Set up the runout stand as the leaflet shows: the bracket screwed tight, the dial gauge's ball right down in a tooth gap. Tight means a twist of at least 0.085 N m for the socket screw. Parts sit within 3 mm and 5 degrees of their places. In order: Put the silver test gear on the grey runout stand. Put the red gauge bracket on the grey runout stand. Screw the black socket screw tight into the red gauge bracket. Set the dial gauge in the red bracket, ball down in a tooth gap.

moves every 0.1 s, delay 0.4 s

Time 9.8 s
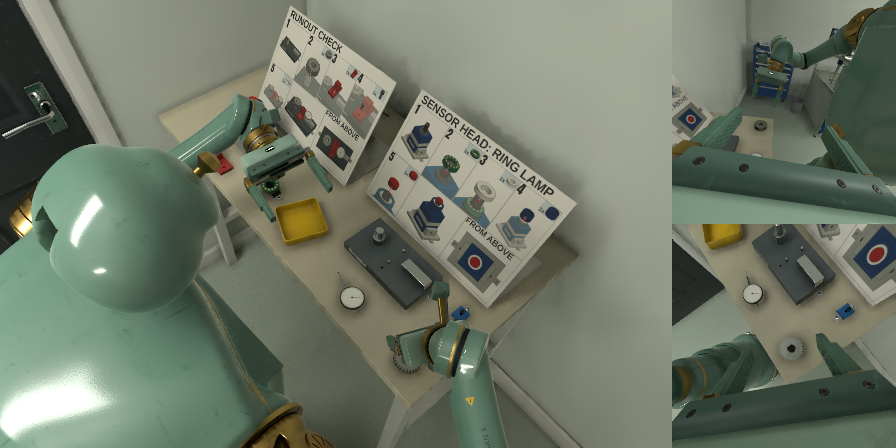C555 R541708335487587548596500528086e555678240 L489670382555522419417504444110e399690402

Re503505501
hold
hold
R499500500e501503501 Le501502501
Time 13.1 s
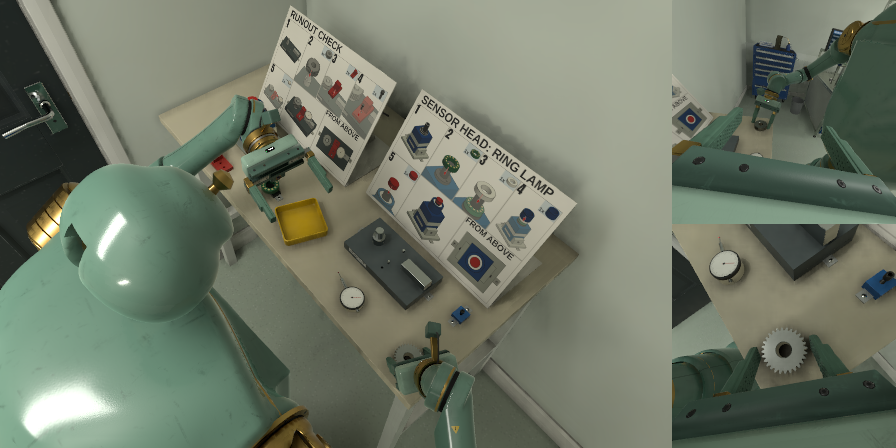C555 R542739336484582555596500527069e545694234 L489670382555522419417504445110e400694405

R500499500500500500460
R500499500500500500460
R500500500500500499460
R500500500500500499490
R499499500500500500490
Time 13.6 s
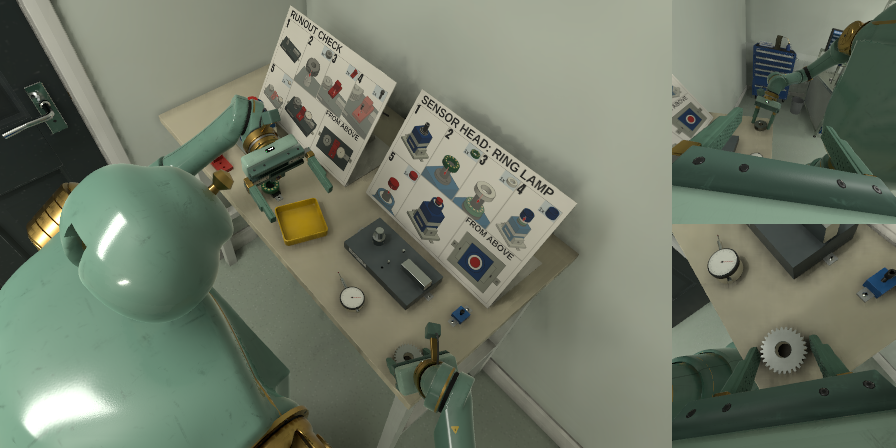C555 R542740336484582555596500527068e545694234 L489670382555522419417504445110e400694405

R499494500500500500490
R500487500
R501479500
R500475499
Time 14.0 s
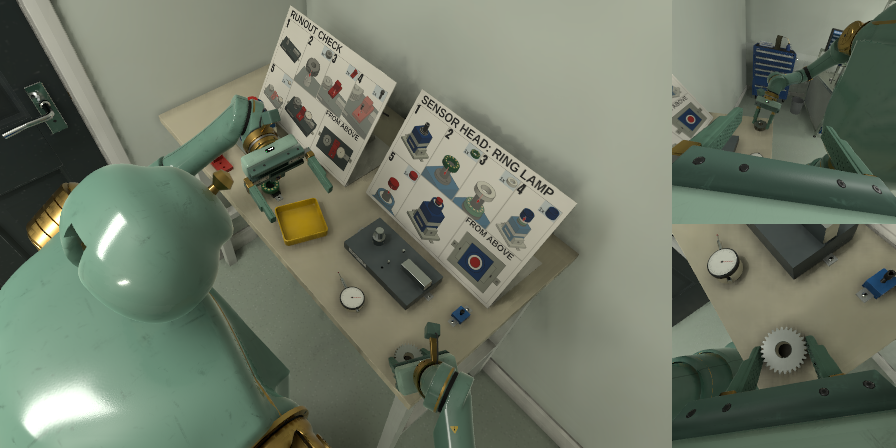C555 R542740336485582555596500527059e545694234 L489670382555522419417504445110e400694405

R500478499e505495500
R499484500
R499492500
hold
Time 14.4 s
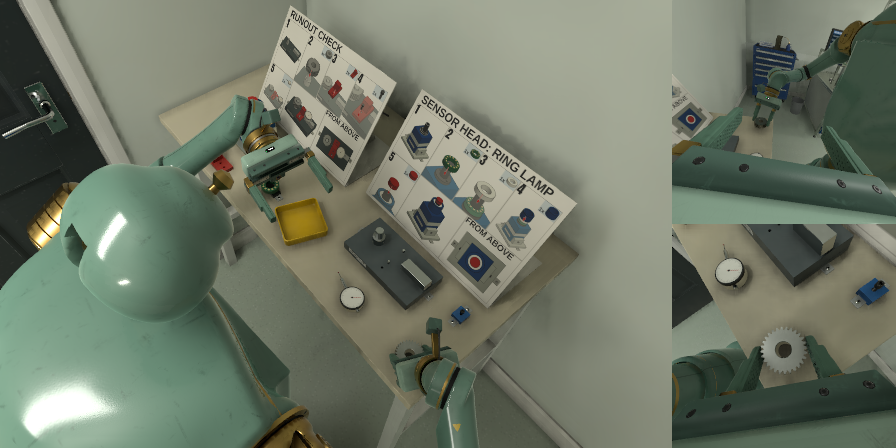C555 R542734336485582555596500527059e547692234 L489670382555522419417504445110e400694405

hold
R499493505
R498487513500502500500
R495484526500503500500
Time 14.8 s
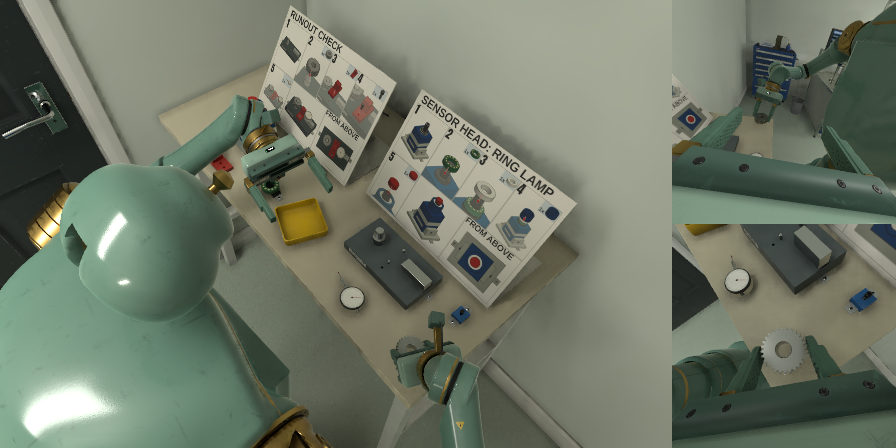C555 R542729336485582555596500527059e548691234 L489670382555522419417504445110e400694405

R493484539500504500500
R491484548500505500500
R490486552501505500500
R489487554501505500500e505500557
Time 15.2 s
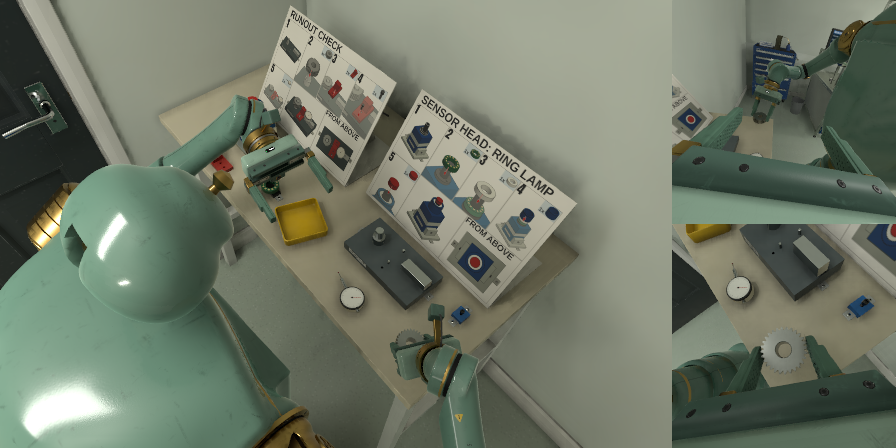C555 R542726340486582555597500525059e549691237 L489670382555522419417504445110e400694405

R490488554501506500500e510488556
R490490554500506500500e511480555
R490491553500505500500e508477554
R490492553501505500500e503475552
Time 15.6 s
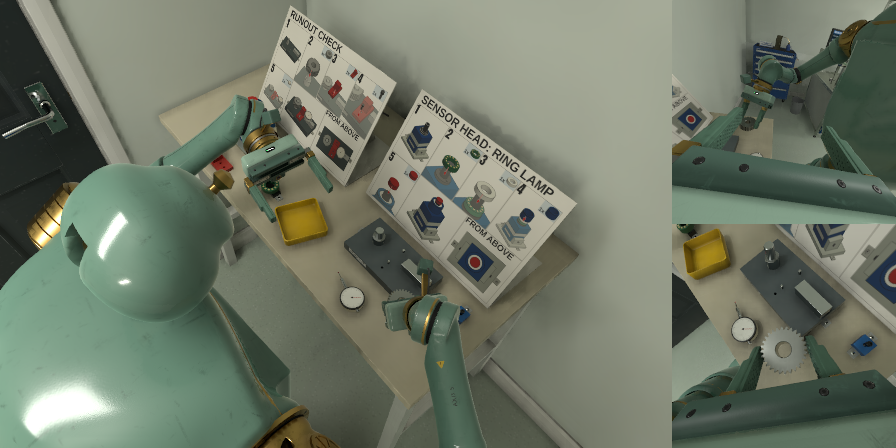C555 R537720363490582556599500517059e552695264 L489670382555522419417504445110e400694405

R491494553501506500500e499473551
R491498549501506500500e495473547
R492502543501505500500e492475541
R495505529501503500500e493483527
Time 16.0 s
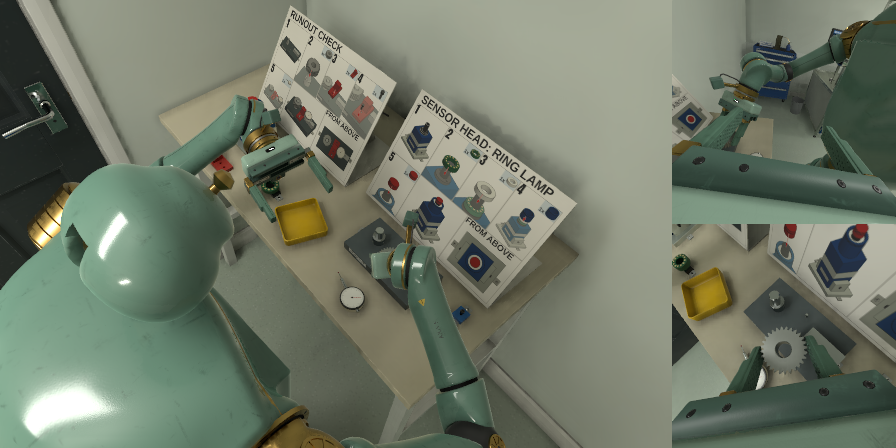C555 R534717384494582556600500510059e554689282 L489670382555522419417504445110e400694405

R498508516501502500500e496490515
R500506506
hold
hold
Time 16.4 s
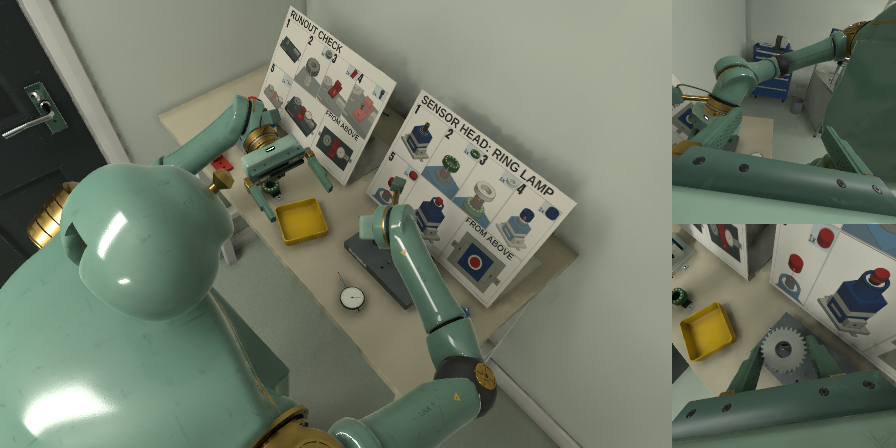C555 R530718405499582557600500502059e551676305 L489670383555522419417504445110e400694405

hold
hold
hold
hold
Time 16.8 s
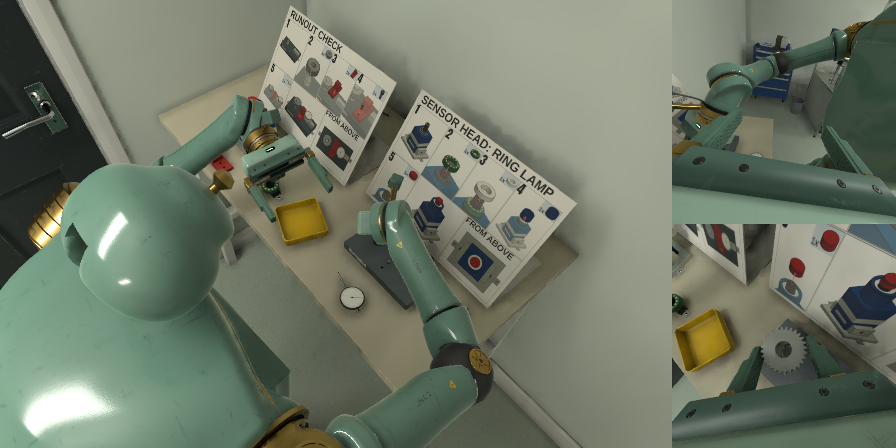C555 R530720407499582557600500501059e551675307 L489670382555522419417504445110e400694405

R500498498
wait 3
R500503500500501499500
R501508500501501499500
R501509499501501500500
R500508499
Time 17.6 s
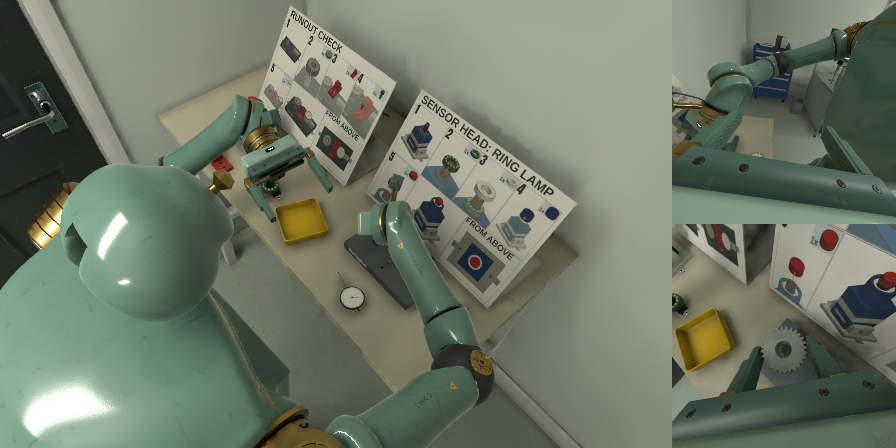C555 R530719407499582557600500501059e551675306 L489670382555522419417504445110e400694405

R500509499
R499511499
R499511499
R499510499
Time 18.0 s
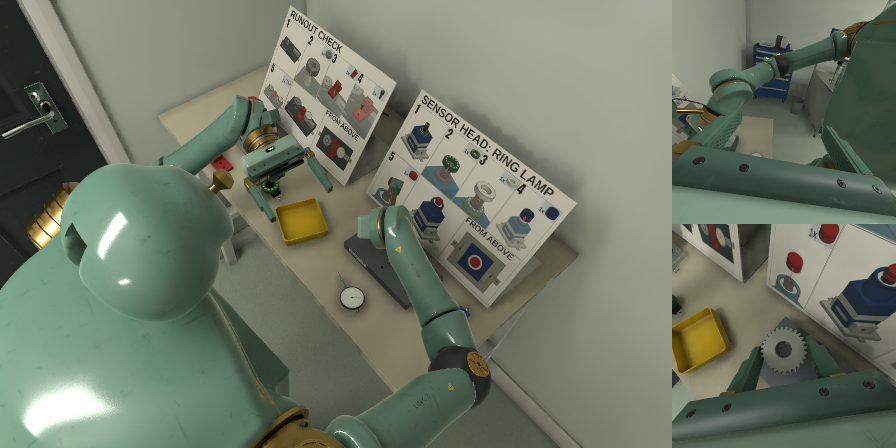C555 R530723407500582558600500500059e550677306 L489670382555522419417504445110e400694405

hold
R499501500
hold
hold
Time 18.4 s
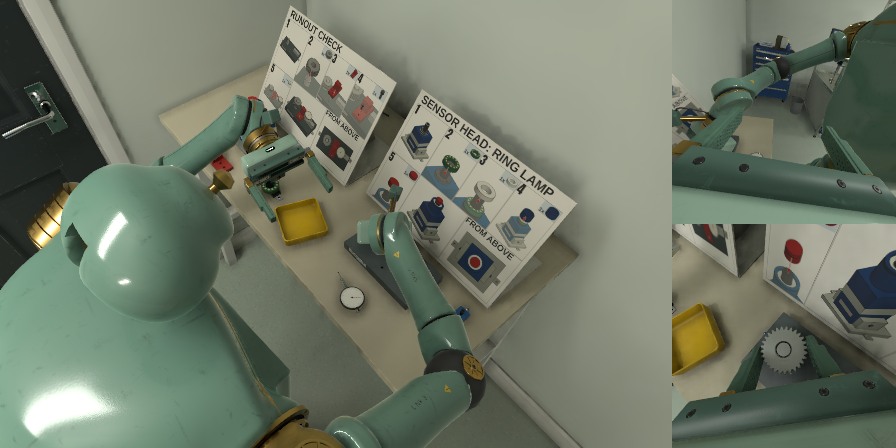C555 R530729407500582558600500499059e549680306 L489670382555522419417504445110e400694405

R499501500500500500517
hold
hold
hold
R500498499
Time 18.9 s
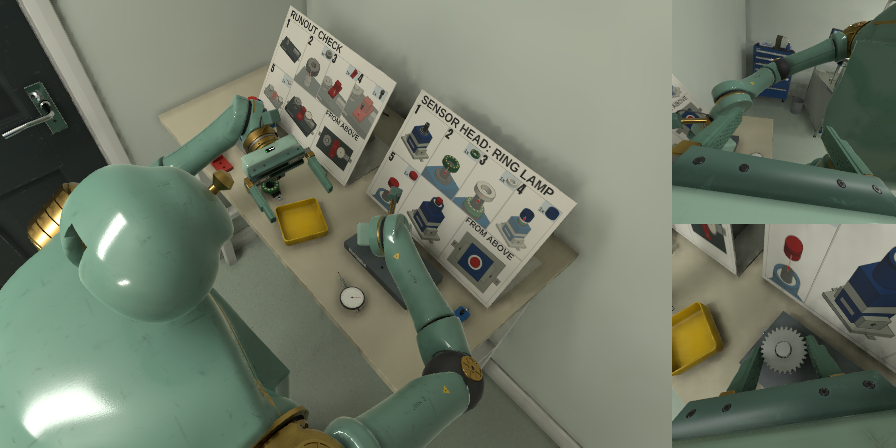C555 R530729407500582558600500500060e549680306 L489670382555522419417504445110e400694405

R500491499
R501483498499500500500
R504477488496499500503
R508477475493499500486
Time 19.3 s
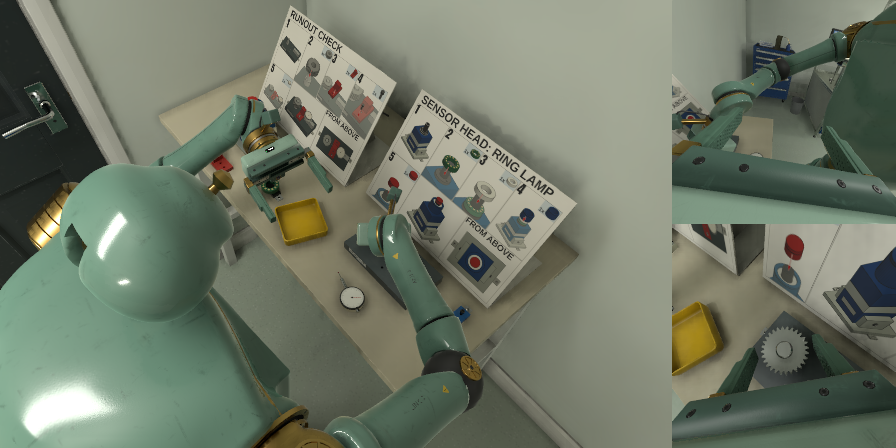C555 R530729407500582558600500500076e548680306 L489670382555522419417504445110e400694405

R516486461489498500500
R523496451486498500481
R528502448485497499500
R532505450484497499487
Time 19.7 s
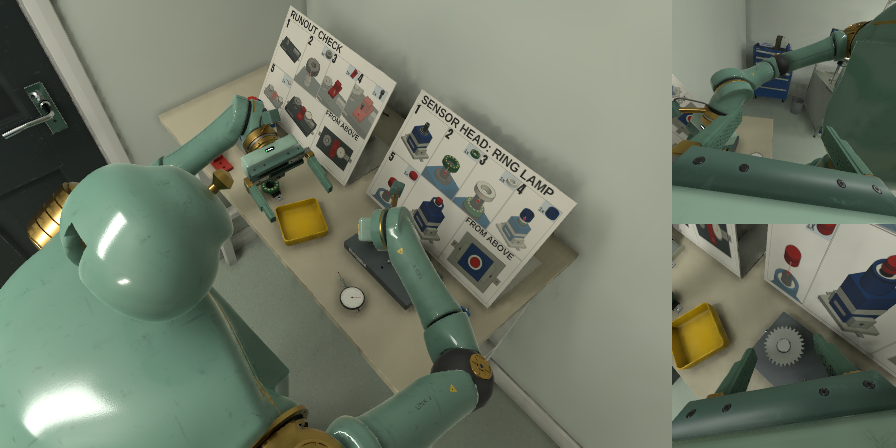C555 R532720402500584554600500500068e554674304 L489670383555522419417504445110e400694405

R537507453484497500500
R540508457484497500494
R545510461484498499500
R547511467485498499500
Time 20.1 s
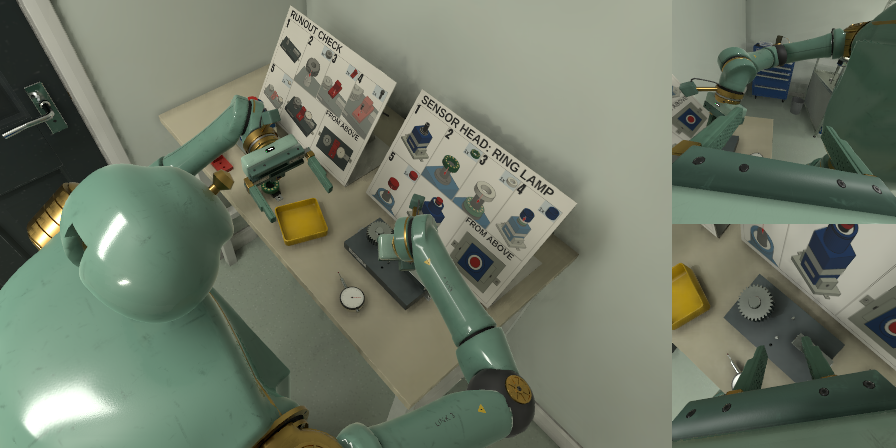C555 R541720384499592539600499504036e561669295 L489670382555522419417504445110e400694405

R545514476486498499500
R540516483487498498500
R526515491491498498500
R514513496494499499500
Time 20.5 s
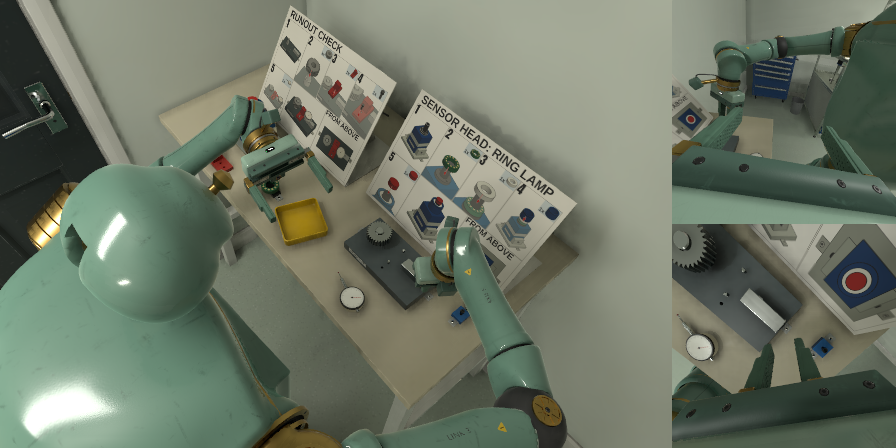C555 R561724365499599515600500508030e568661286 L489670382555522419417504445110e400694405

R505508498
hold
hold
hold
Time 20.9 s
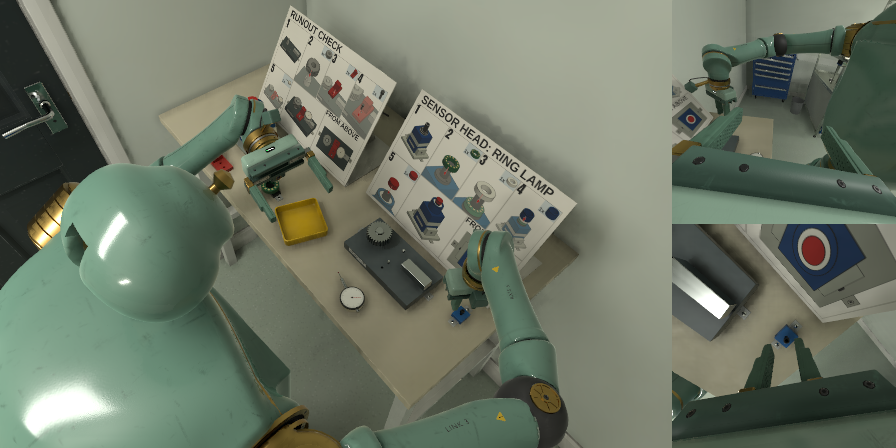C555 R573731360500600501599500510030e567660290 L489670382555522419417504445110e400694405

R500500500
L501501502501499500500
L503502505502497499500
L505503508503495498500
L506505512504493498500e495500499
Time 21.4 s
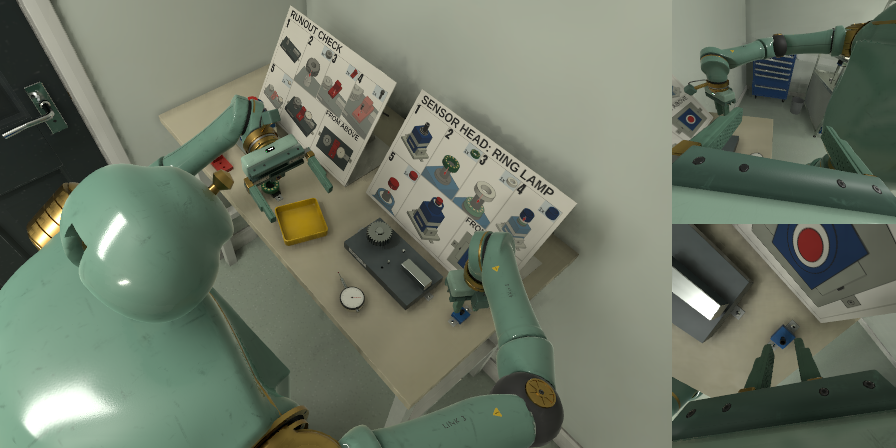C555 R574731360500600500599500510030e566660291 L489670382555522419417504445110e400694405

L508508517506491497500e493498500
L509509522508489496500e492499500
L510510527510487496500e492500499
L511511531512485495500e491499498
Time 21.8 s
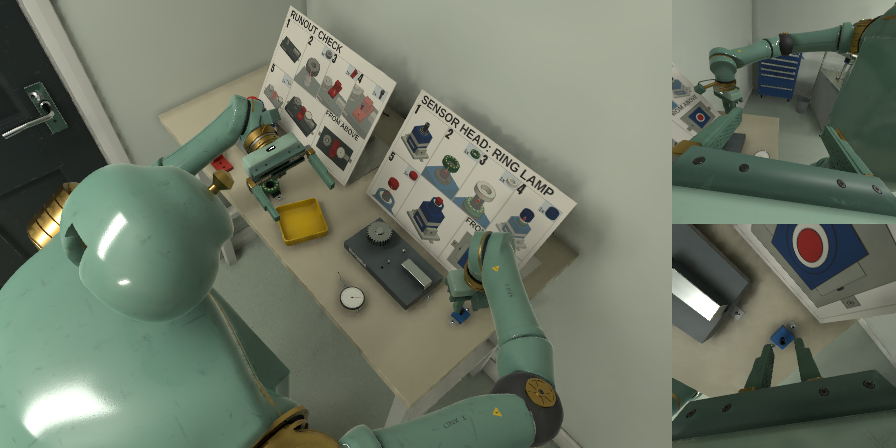C555 R574732360500600500599500510030e566660291 L490671385559523423420508441110e400695404

L510513537514484495500e490499498
L508513543517483495500e489499498
L505512550520481494500e488499498
L502511555523480494500e487499497
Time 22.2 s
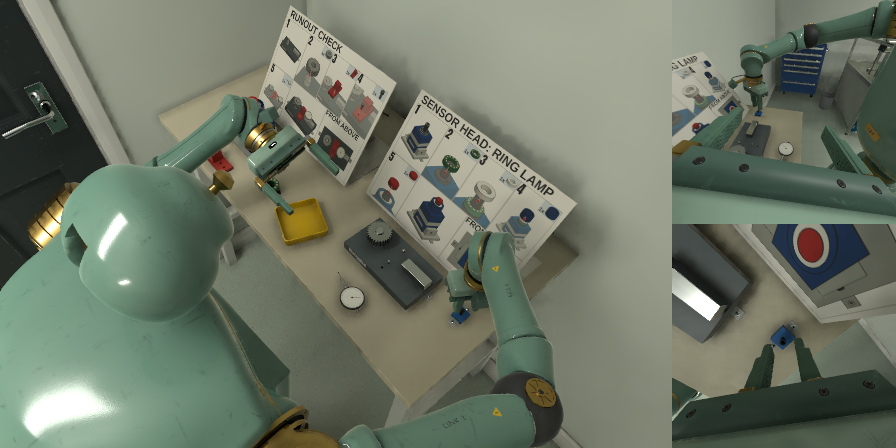C555 R574731360500600500599500510030e566660291 L495676397575529440434522428110e396694404

L497510559527480495500e486498497
L492506564531480496500e486497497
L486502568534480497500e485497497
L480497569537480498500e485497496
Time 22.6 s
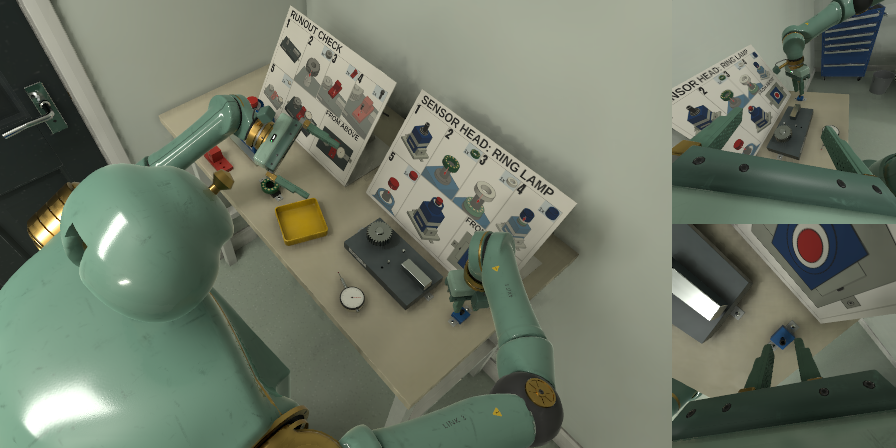C555 R574732360500600500599500510030e566660291 L498681415588534466453544423110e392694403

L474491569541480500500e484496496
L468485566544481503500e484495496
L463478561547483506500e484495496
L461471554549484509500e485495496
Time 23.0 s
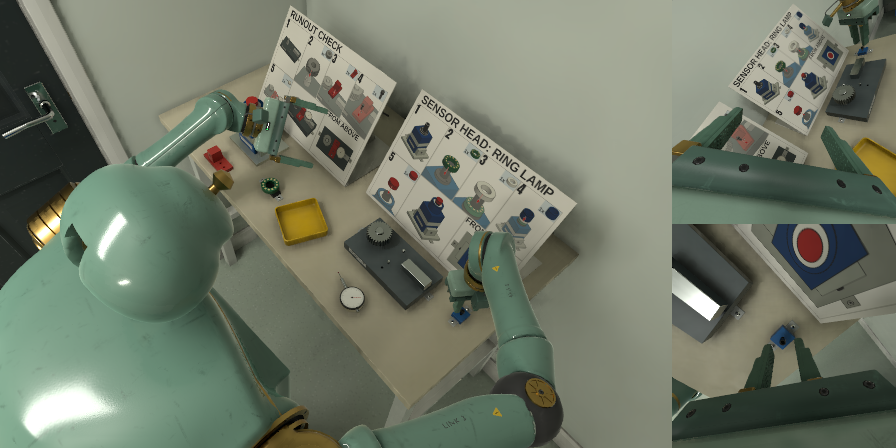C555 R574732360500600500599500510030e566660291 L493683442593535509476578442110e387693402

L460465546551485512500e485495496
L460460536553486515500e485495496
L463457525554488518500e486495495
L468457515554489521500e487495495
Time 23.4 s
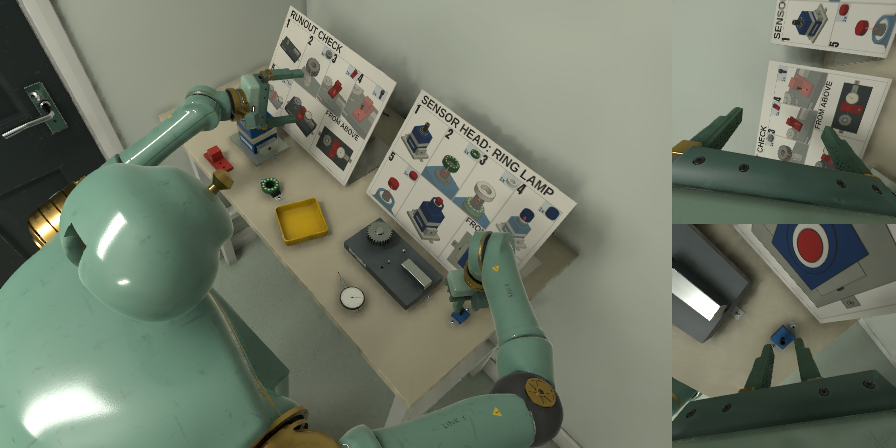C555 R574732360500600500599500510030e566660291 L477674472582517554477597505110e378689401

L474458504555491523500e488494496
L480462494555492526500e487493496
L487469487554493528500
L494478481553495530500
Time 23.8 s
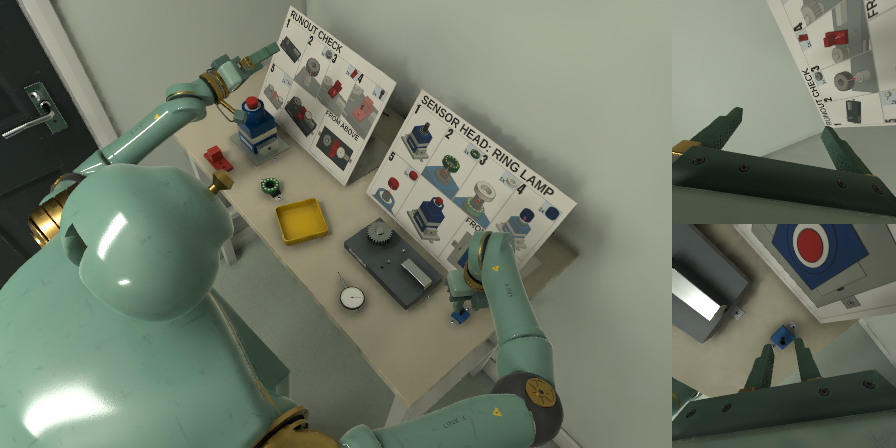C555 R574731360500600500599500510030e566661291 L463659483572490569453566558110e372687400

L499487477552497531500
L502497476549499532500e489489499
L504508476548500534500e490489499
L504518478545502535500e491489499
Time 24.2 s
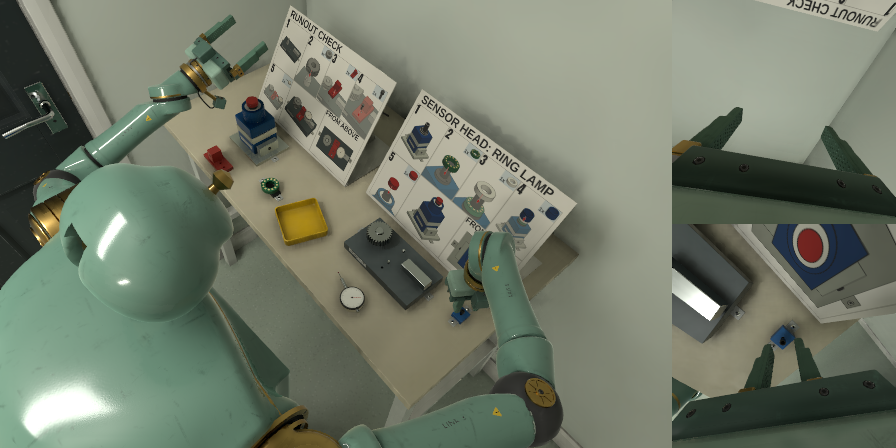C555 R574732360500600500599500510030e566660291 L456643478575466556435474571110e365682398

L502526482542504535500e492489500
L499533486540505536500e492488501
L495537490537505535500e492488501
L490539495534506534500e493488501
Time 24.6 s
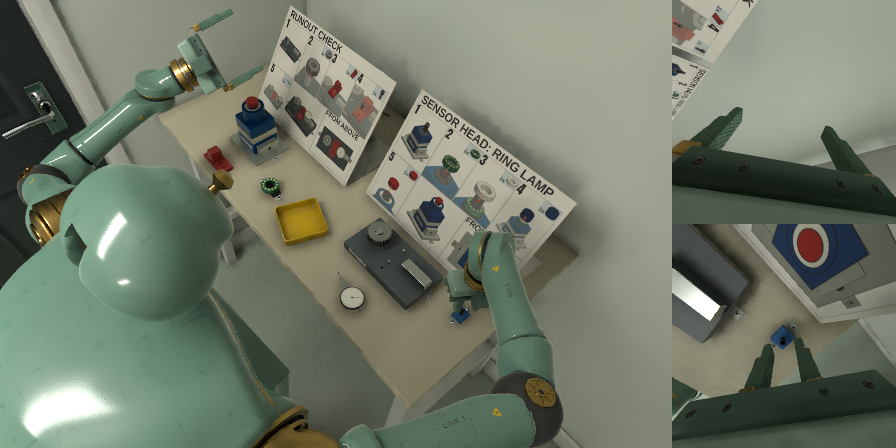C555 R574731360500600500599500510030e566660291 L457645469589473537460415535110e362678397

L485540499530507534500e494488501
L479539503527507534500e495489501
L476536505524507532500e495489501
L473534507521507531500e495488502
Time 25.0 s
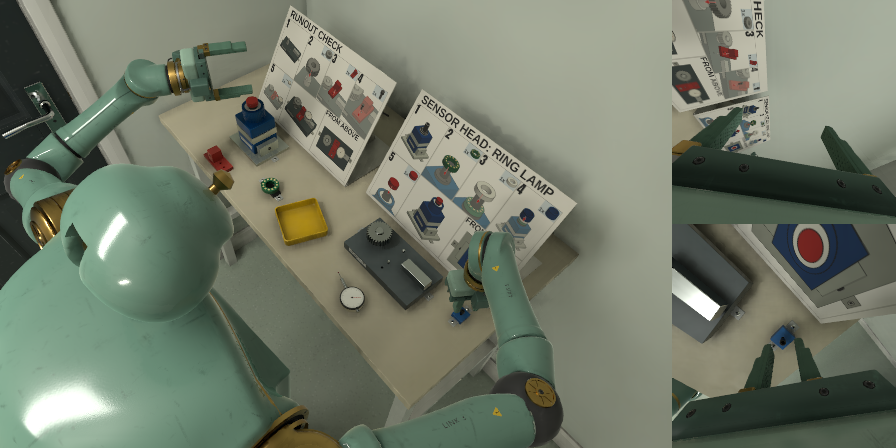C555 R574732360500600500599500510030e566661291 L456660464597506524511403480110e358674397

L471529509518506529500e496489502
L470524511515505527500e497490502
L470521511513505525500e497489502
L471517510511504523500e498491502
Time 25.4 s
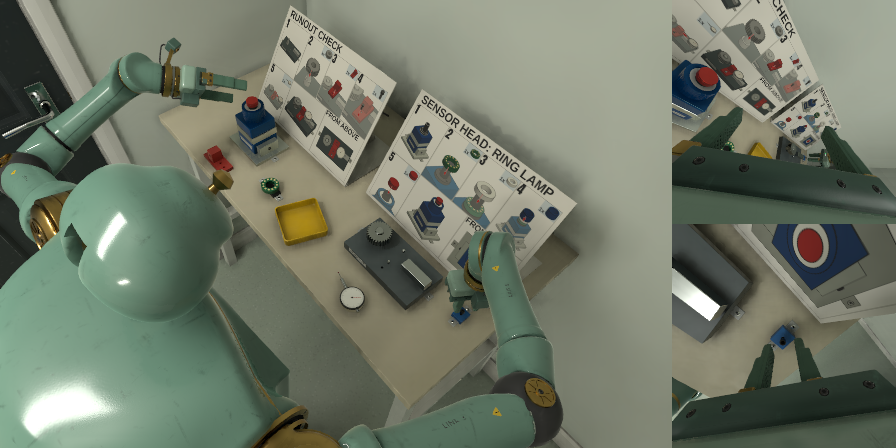C555 R574732360500600500599500510030e566660291 L447676466587542524548433444110e356670397

L473513509509503520500e498493501
L475509508507503518500e499494502
L478507507506502515500e499496501
L482505506505502512500e499495501
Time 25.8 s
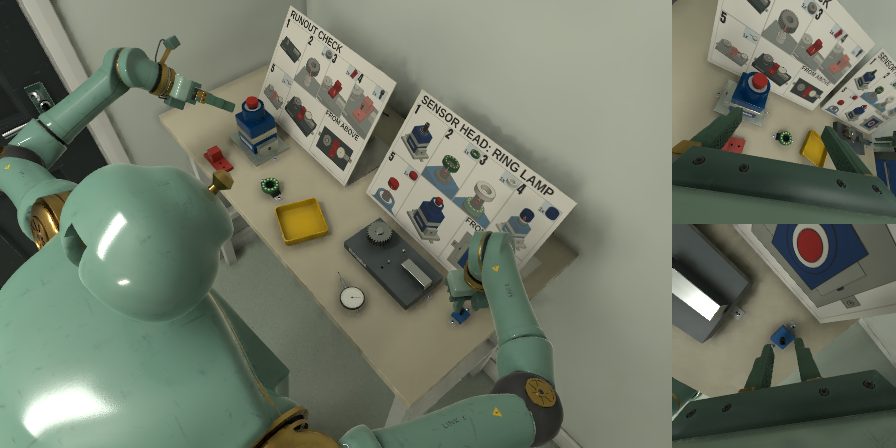C555 R574731360500600500599500510030e566660291 L433687471565569530563472427110e354665398

L486503504503501510500e499495501
L490501502502501507500e500497501
L494501501501500504500
hold
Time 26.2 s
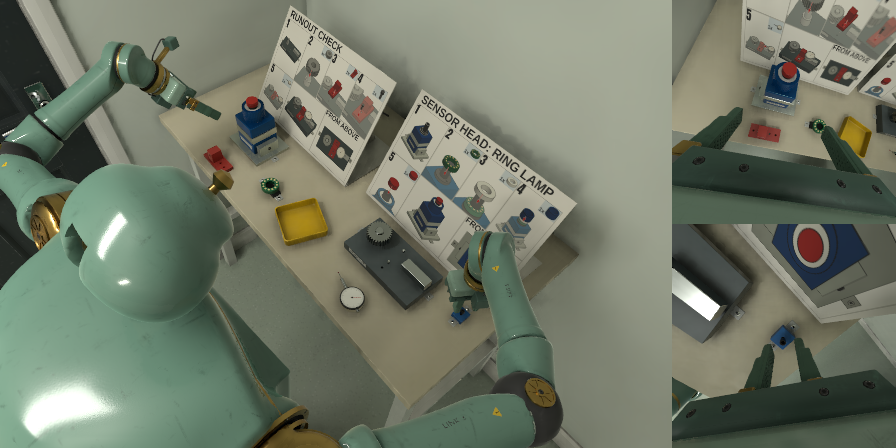C555 R574731360500600500599500510030e566660291 L423691474550579535564494423110e353663398

hold
hold
hold
hold
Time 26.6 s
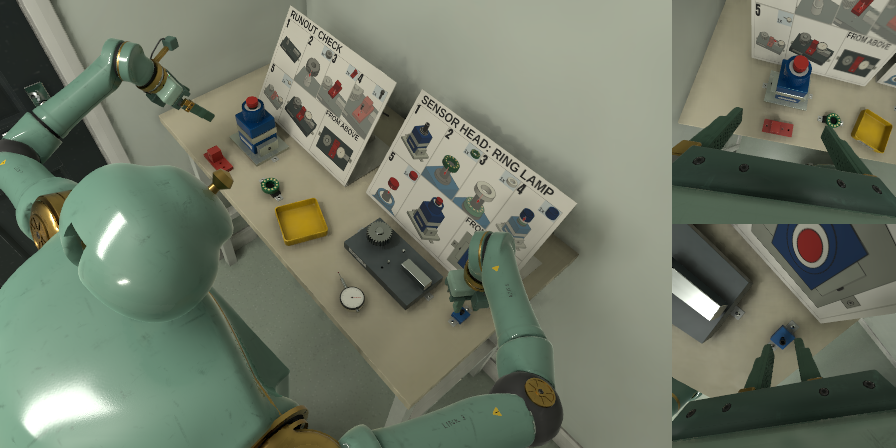C555 R574732360500600500599500510030e566660291 L421691475544582536564500423110e353662398

hold
L500499499
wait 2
L500505504
L501510510500501500489
L502514521
L503517529501500500483
L502517529
L500516526
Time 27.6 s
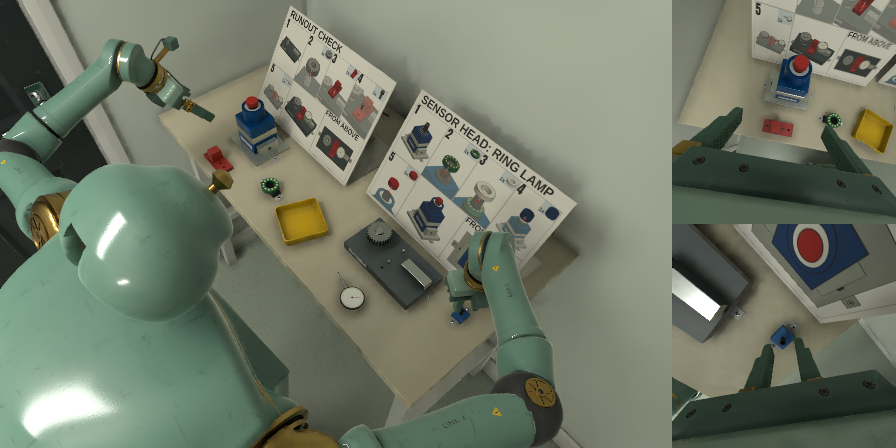C555 R574731360500600500599500510030e566660291 L421692475544582536564500423110e354662399

L499514524
L500520518501500500483
L501532506
L500537489500500500491
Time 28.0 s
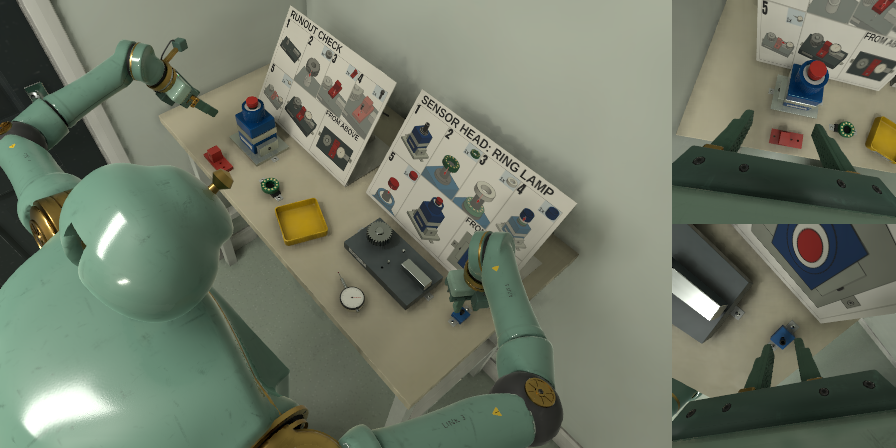C555 R574732360500600500599500510030e566660291 L422700487544582536563500422082e359655406

L498533472e484506485
L497526464e478502480
L497523464e480506479
L498520471
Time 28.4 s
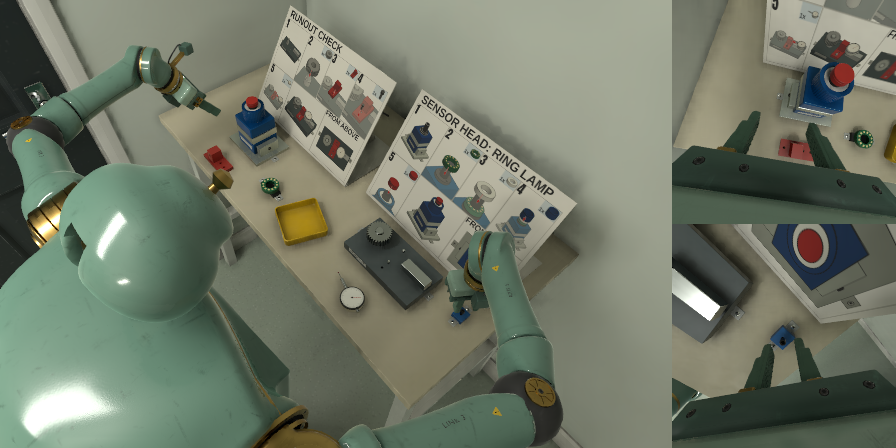C555 R574732361500600500599500510030e566660291 L421711492544582536563500422055e362661408

L498516482
L499510491
L500505496
hold
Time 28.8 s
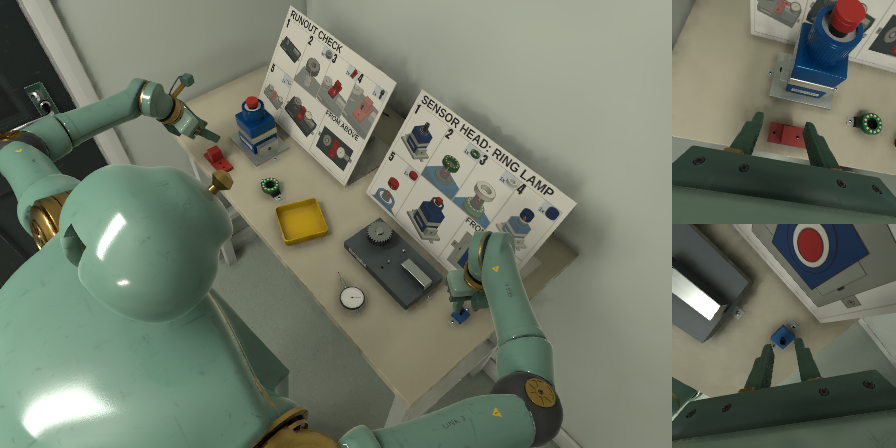C555 R574731360500600500599500510030e566661291 L421722478544582536563500422056e355663399

hold
L501505502500500500493
L503512504500500500482
L504517505
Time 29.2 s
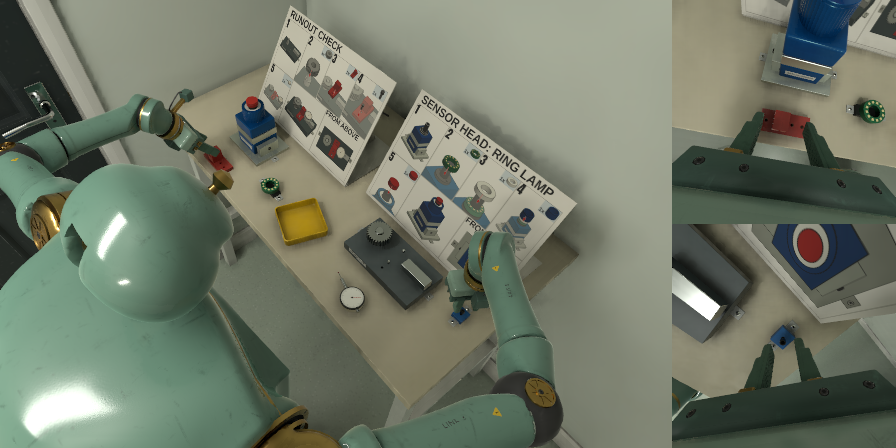C555 R574731360500600500599500510030e566660291 L421726475545582536563500422056e354665398

L504519505500500500495
L502517503
L501513500
L500506499
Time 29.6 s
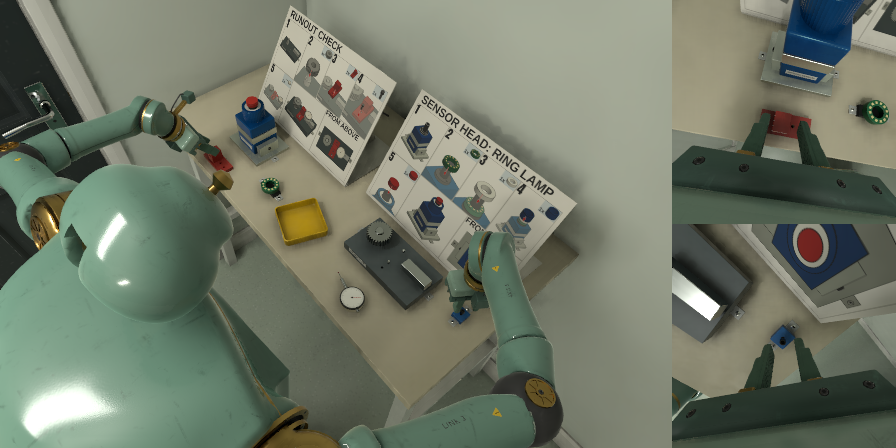C555 R574731360500600500599500510030e566660291 L421729476544582536563500422038e355666399

hold
hold
L499500500500500500467
hold
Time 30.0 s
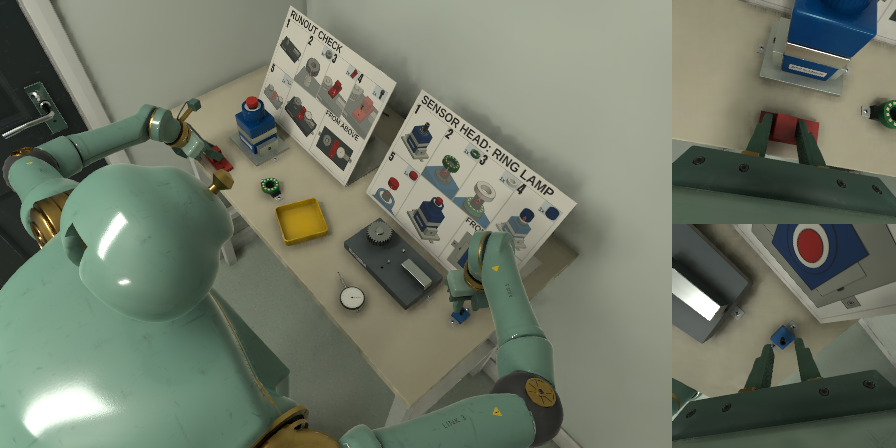C555 R574731360500600500599500510030e566661291 L422736477545582536563500422033e359671400

hold
hold
L500499499
L500494499
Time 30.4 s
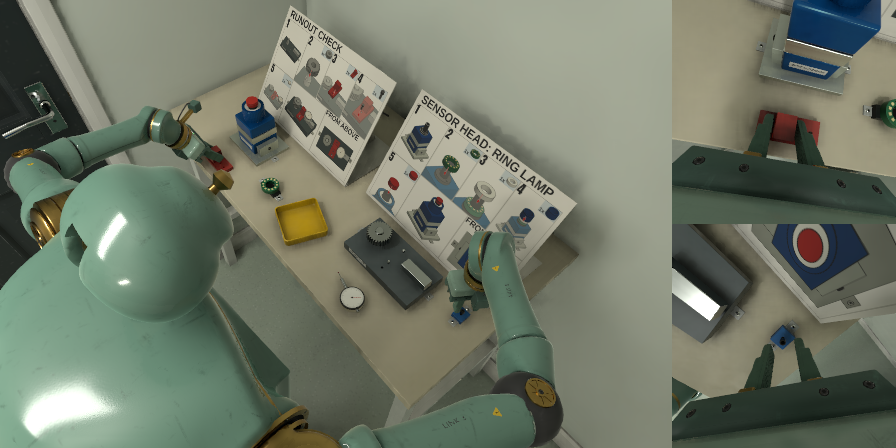C555 R574732360500600500599500510030e566660291 L422736477545582536563500422023e359671400

L500487500
L500479500
L500475499
L500478499
L501485500
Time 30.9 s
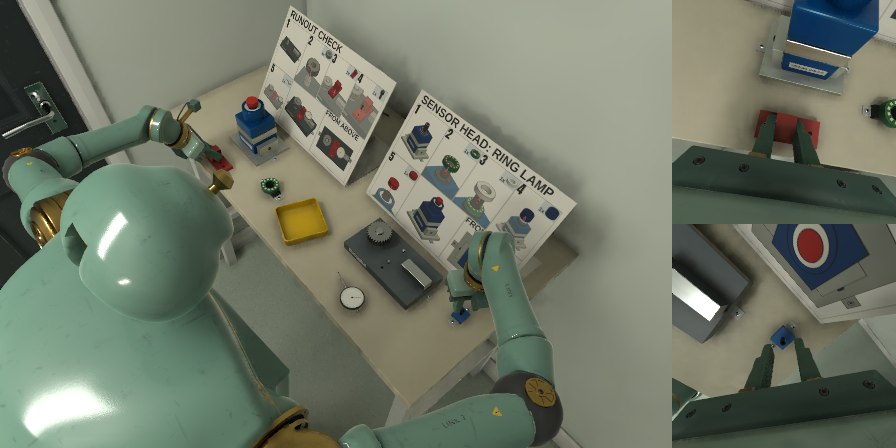C555 R574732360500600500599500510030e566661291 L422734477544582536563500422023e358669400

L500492500
hold
hold
L500499500
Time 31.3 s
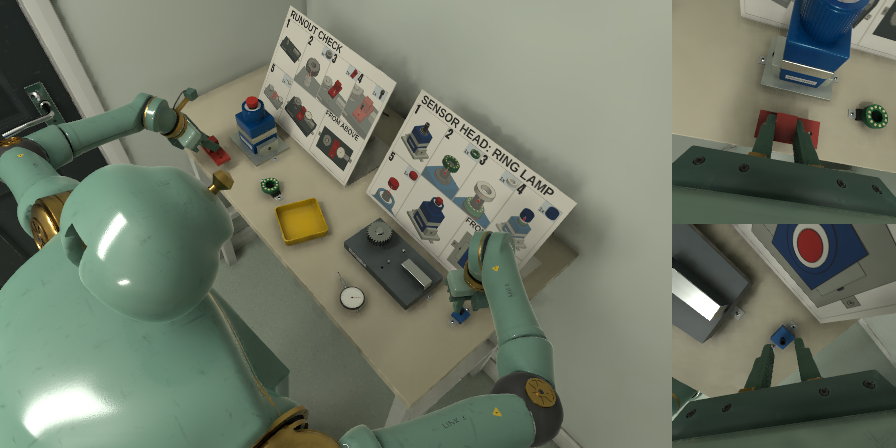C555 R574731360500600500599500510030e566660291 L422726477544582536563500422023e356663401

hold
L501498499
L503492498501502500500
L506484495501505500500
L515477488500509500500
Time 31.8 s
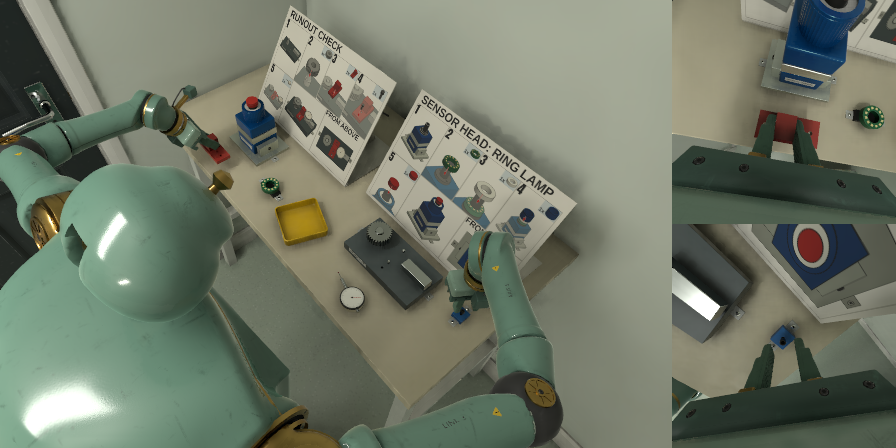C555 R574732360500600500599500510030e566661291 L422725477544582536563500422023e356663401

L525472481499512500500
L534471475500514500500
L540473472500515500500
L538478473500514500500
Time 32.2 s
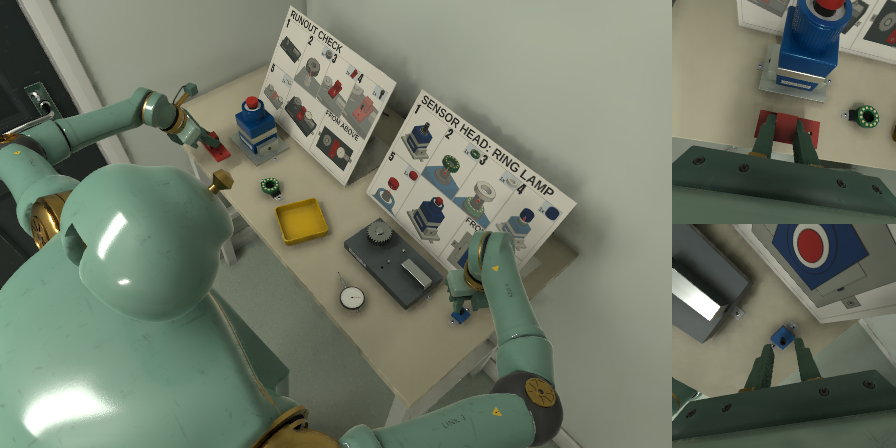C555 R574732360500600500599500510030e566661291 L424722476545582535561501420023e355661401

L533483476499513499500e509484511
L532486476499512499500e509505507
L537486473500513499500e515525507
L544487468500515500500
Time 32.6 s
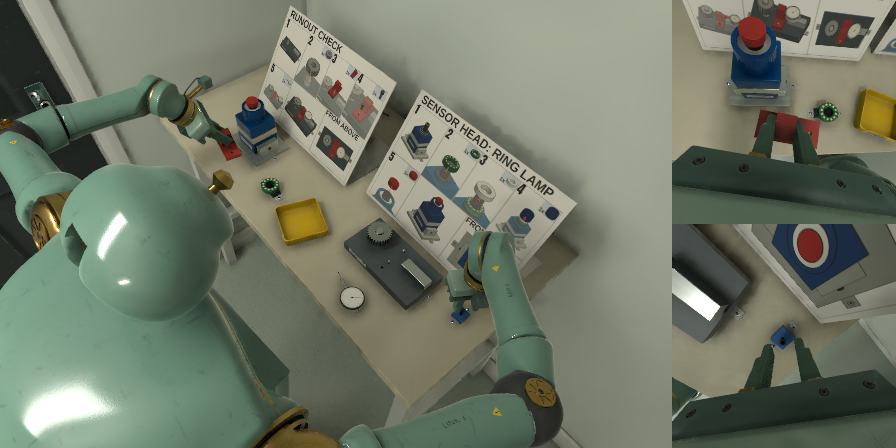C555 R574732360500600500599500510030e566660291 L439710465551582524542501409023e357651406

L548487466500516500500
L548488466500517499500
L547491466500517499500
L546493466500516499500
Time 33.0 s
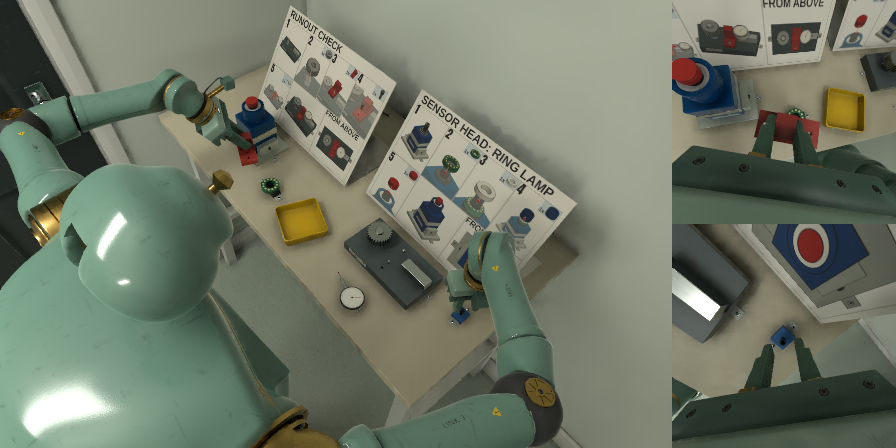C555 R574732360500600500599500510030e566660291 L452705456555582515527500404023e361655408

L546495465500516500500
L546496465500516500500
L546498465499516499500
L546501465499516499500
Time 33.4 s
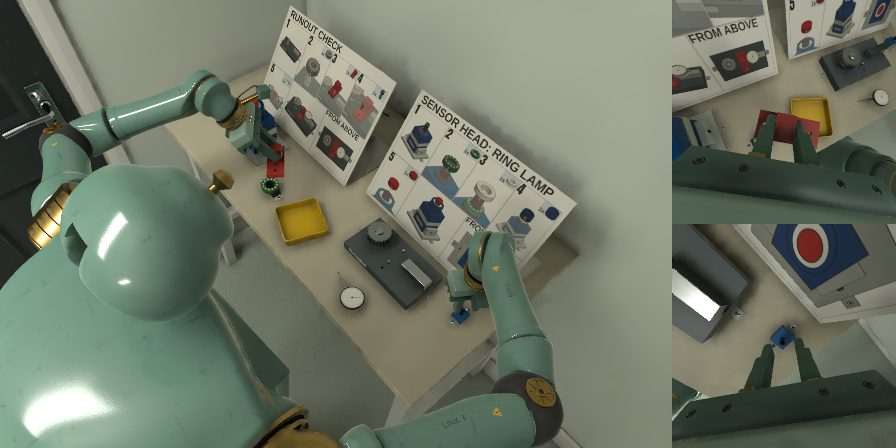C555 R574731360500600500599500510030e566660291 L475700440557582500499500400023e379669415

L546503466500516500500
L545504466500516500500
L544507466500515499500e548509495
L544510466500515499500
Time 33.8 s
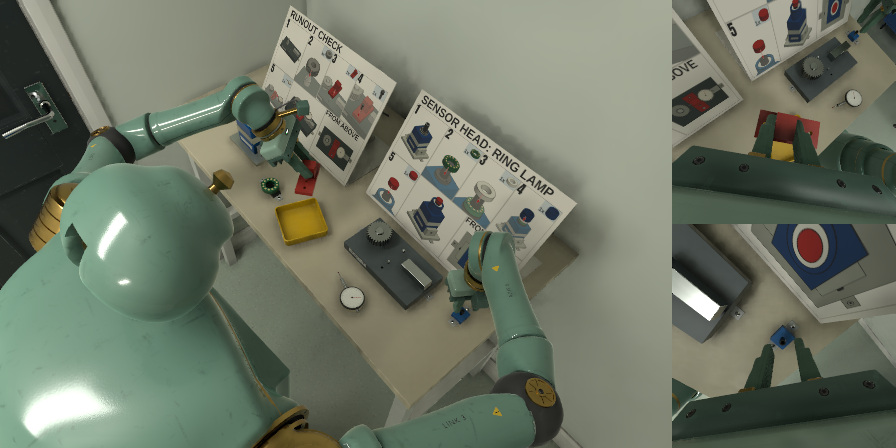C555 R574732360500600500599500510030e566660291 L492699427556582488479500402023e393673418

L543513467500516499500
L542516469500516499500
L541521469500515499500
L538524470500515500500
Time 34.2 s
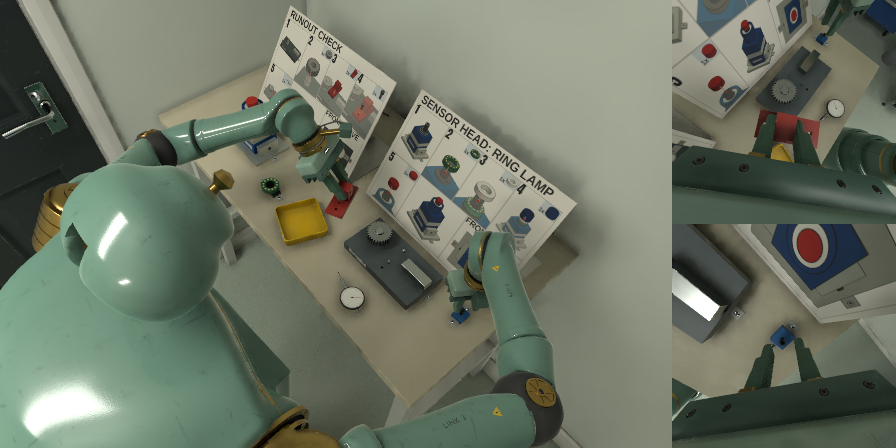C555 R574732360500600500599500510030e566660291 L514702411550582473454500411023e420677417

L531528475500514500500
L523529482500512499500
L512525490500508499500
L505517496500505499500
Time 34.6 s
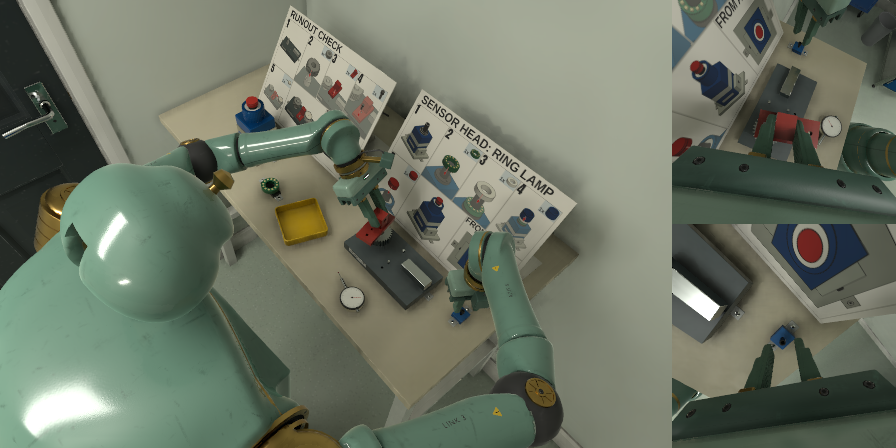C555 R574732360500600500599500510030e566660291 L530709399544582463436500423023e435677413

L501509499
hold
hold
hold
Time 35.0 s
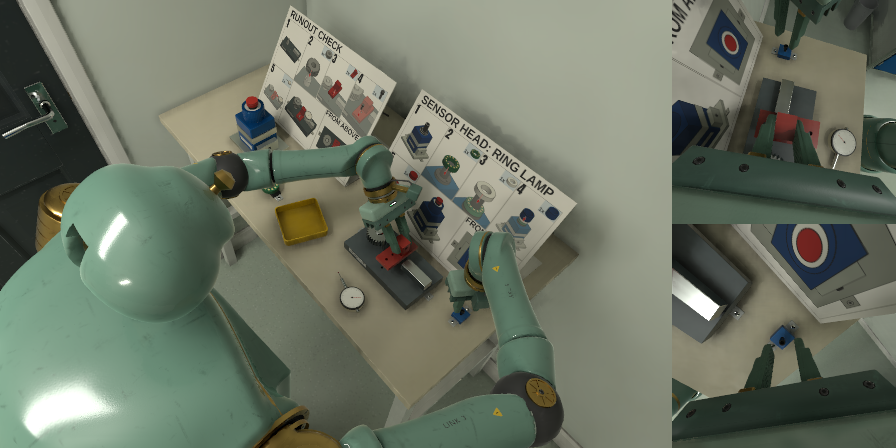C555 R574732360500600500599500510030e566660291 L541721391536582456422500437023e450678405

hold
L496503504
L494508508500499500500
L494511508
L496511505
